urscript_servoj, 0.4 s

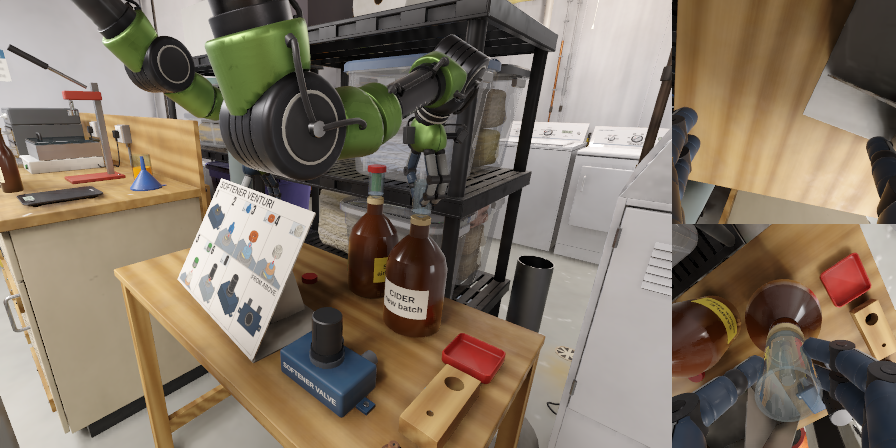R joints 15 10 100 35 -91 120, 547 -281 290, 0 -3 -100, -62 -78 2, 28, tips 0 -22 144, 12 23 146, -12 23 146. L joints 0 39 37 0 -116 0, 599 221 184, 0 0 -100, -100 0 0, 126, tips 0 75 145, 12 -74 147, -12 -74 147. Torso joints 815. Base. Camera -103 -492 453, 80 51 -32, 54 -84 1
servoj([0.2540, 0.1708, 1.7518, 0.6034, -1.5909, 2.0966]) # right
rq_move(197) # right
set_thumb([0.000, -0.022, 0.144]) # right
set_index([0.012, 0.023, 0.146]) # right
set_middle([-0.012, 0.023, 0.146]) # right
servoj([0.0003, 0.6812, 0.6392, -0.0003, -2.0175, 0.0000]) # left
rq_move(0) # left
set_thumb([0.000, 0.075, 0.145]) # left
set_index([0.012, -0.074, 0.147]) # left
set_middle([-0.012, -0.074, 0.147]) # left
set_torso([0.815])
set_base([0.000, 0.000, 0.0000])

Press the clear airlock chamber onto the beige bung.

servoj([0.2520, 0.1690, 1.7243, 0.6000, -1.5658, 2.0890]) # right
rq_move(228) # right
set_thumb([0.000, -0.002, 0.137]) # right
set_index([0.012, 0.004, 0.140]) # right
set_middle([-0.012, 0.004, 0.139]) # right
servoj([-0.0002, 0.6933, 0.6159, -0.0002, -2.0080, 0.0005]) # left
set_base([0.000, 0.000, 0.0001])
